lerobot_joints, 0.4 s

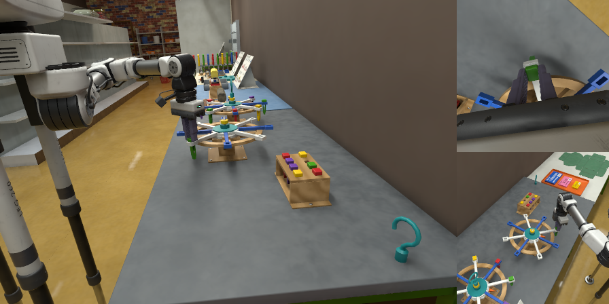R joints -88 98 79 137 78 92 94, 549 105 117, 2 2 -100, -59 81 1, 19. Torso joints 606. Base. Camera 497 -791 402, 18 92 -36, 98 -21 -6
{"j1.pos": -87.8, "j2.pos": 97.6, "j3.pos": 79.0, "j4.pos": 136.9, "j5.pos": 78.4, "j6.pos": 92.1, "j7.pos": 93.9, "grip.pos": 17, "t1.pos": 606.3, "forward.pos": 0.0, "left.pos": 0.0, "turn_left.pos": 0.0}

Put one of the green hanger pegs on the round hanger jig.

{"j1.pos": -87.8, "j2.pos": 97.6, "j3.pos": 78.9, "j4.pos": 136.9, "j5.pos": 78.3, "j6.pos": 92.2, "j7.pos": 93.9, "grip.pos": 28, "t1.pos": 606.1, "forward.pos": 0.0, "left.pos": 0.0, "turn_left.pos": 0.0}
